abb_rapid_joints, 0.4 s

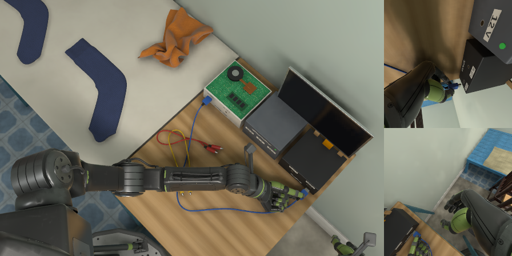R joints 70 5 -56 49 44 -69 90, 693 -2 178, 7 63 -78, 73 -56 -39, 26, tips 15 26 124, 21 67 125, 4 67 126, -12 68 122, -28 70 109. L joints 23 8 -14 75 24 -47 169, 654 155 42, 94 -33 -6, 8 3 100, 1, tips 15 -35 124, 16 -56 126, 7 -45 64, -10 -42 57, -22 -42 51. Torso joints 472. Base. Camera 301 -54 1294, 6 35 -93, 98 -17 0
T_ROB_R: MoveAbsJ [70.1,4.6,-56.1,48.7,44.3,-68.9,90.4], vmax, fine, tool0;
T_ROB_R: g_MoveTo 26.0;
T_ROB_R: Set_thumb [14.8,26.3,124.3];
T_ROB_R: Set_index [20.9,67.4,125.5];
T_ROB_R: Set_middle [4.1,67.4,125.7];
T_ROB_R: Set_ring [-12.4,68.2,121.7];
T_ROB_R: Set_little [-27.6,69.9,109.2];
T_ROB_L: MoveAbsJ [23.3,8.3,-13.8,75.2,23.9,-47.5,169.4], vmax, fine, tool0;
T_ROB_L: g_MoveTo 1.1;
T_ROB_L: Set_thumb [14.7,-34.6,124.3];
T_ROB_L: Set_index [16.1,-56.1,125.9];
T_ROB_L: Set_middle [6.7,-45.2,63.7];
T_ROB_L: Set_ring [-9.8,-42.4,57.1];
T_ROB_L: Set_little [-21.8,-41.8,51.4];
Set_torso [472.4];
Set_base [0.0,0.0,0.0];

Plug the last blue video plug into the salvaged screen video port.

T_ROB_R: MoveAbsJ [70.1,4.6,-56.1,48.6,44.3,-68.8,90.3], vmax, fine, tool0;
T_ROB_R: g_MoveTo 26.1;
T_ROB_R: Set_thumb [14.7,26.3,124.6];
T_ROB_R: Set_index [20.9,67.5,125.5];
T_ROB_R: Set_middle [4.1,67.5,125.7];
T_ROB_R: Set_ring [-12.5,68.3,121.8];
T_ROB_R: Set_little [-27.5,70.3,109.1];
T_ROB_L: MoveAbsJ [24.0,8.0,-13.0,74.0,25.0,-48.8,170.2], vmax, fine, tool0;
T_ROB_L: g_MoveTo 0.5;
T_ROB_L: Set_thumb [15.7,-42.6,122.3];
T_ROB_L: Set_index [17.3,-48.3,123.5];
T_ROB_L: Set_middle [6.7,-45.3,63.7];
T_ROB_L: Set_ring [-9.8,-42.5,57.0];
T_ROB_L: Set_little [-21.8,-42.1,51.1];
Set_base [0.2,0.0,0.0];
